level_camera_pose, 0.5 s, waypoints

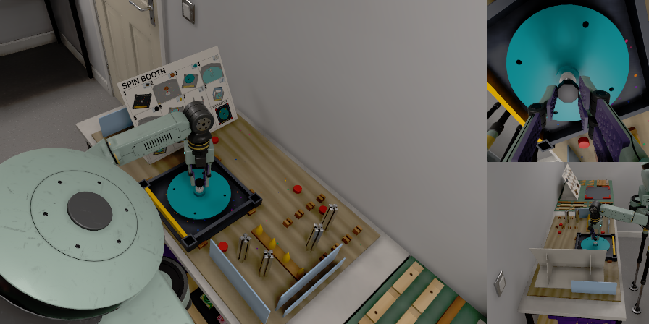R -54 917 745, 2 100 -8, 98 0 22, 28. Base. Camera 1023, 7 74 67, 100 -9 0
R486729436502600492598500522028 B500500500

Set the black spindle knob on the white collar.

R486732436502600492598500522019
